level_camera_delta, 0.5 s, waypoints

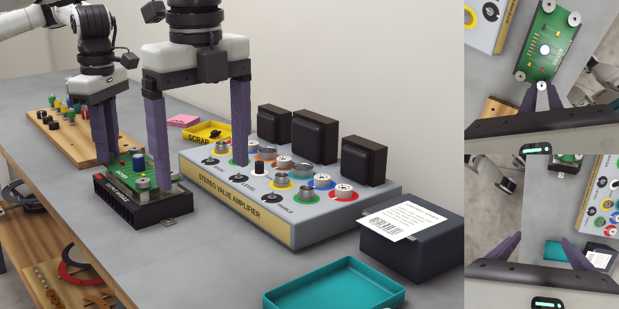R -46 272 651, 0 100 0, 82 0 57, 108. L -260 383 1001, 0 100 0, -38 0 -92, 23. Camera 1288, -1 36 93, 100 3 0

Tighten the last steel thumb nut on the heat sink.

R500500500500501501500 L500500499500548500511
